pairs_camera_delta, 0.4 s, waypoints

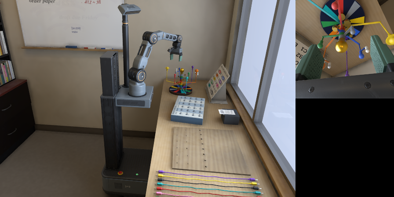R 263 -368 2207, -1 92 40, -82 -24 52, 80. Base. Camera 896, 1 -92 -40

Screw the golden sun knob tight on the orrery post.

done
